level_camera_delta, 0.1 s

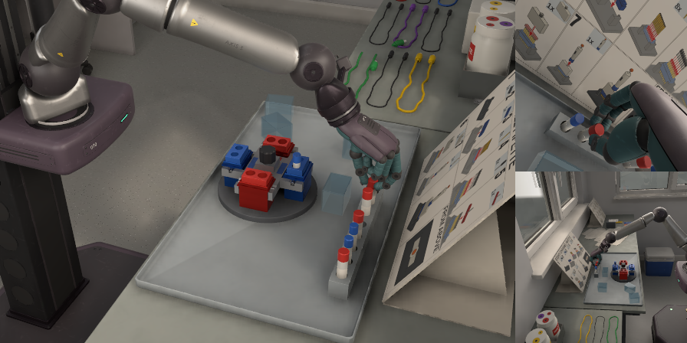R 196 691 947, 0 100 0, 94 0 -34, 10, tips 15 34 124, 24 59 125, 6 59 124, -10 40 61, -21 40 55. Base. Camera 778, 0 58 82, 100 1 0

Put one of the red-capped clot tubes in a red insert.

R500497500500500500490t501510497i499495499m500495498r500500497l500500498 B500500500
